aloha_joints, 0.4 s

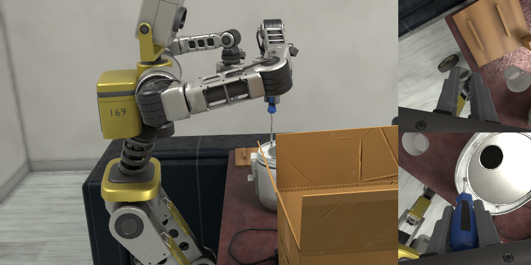R joints 100 7 -79 90 -78 101 -141, 380 41 323, -3 2 -100, 72 -69 -3, 24. L joints 96 96 -87 127 95 -98 74, 291 391 243, -1 0 -100, 69 -73 0, 15. Torso joints 396. Base. Camera 128 -1618 817, 1 94 -33, 100 -4 -7
[1.681, 1.680, -1.514, 2.214, 1.666, -1.716, 1.299, 0.13, 1.747, 0.127, -1.370, 1.575, -1.361, 1.771, -2.453, 0.22, 0.396, 0.000, 0.000, 0.000]

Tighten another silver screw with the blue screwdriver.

[1.681, 1.678, -1.514, 2.213, 1.666, -1.716, 1.299, 0.13, 1.731, 0.126, -1.370, 1.579, -1.378, 1.772, -2.593, 0.00, 0.396, 0.000, 0.000, 0.000]
